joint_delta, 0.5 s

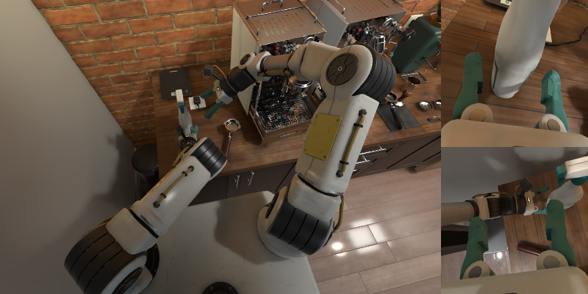R joints 40 45 47 101 22 49 72, 486 -65 341, 0 74 -67, 100 0 0, 72. L joints -52 91 -28 85 44 -47 -162, 572 24 93, 94 1 -34, 1 -100 0, 72. Torso joints 920. Camera 8 -16 905, 48 -10 -87, -20 -98 0

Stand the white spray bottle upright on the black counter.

R499501500501500498500500 L525616430318591541465500
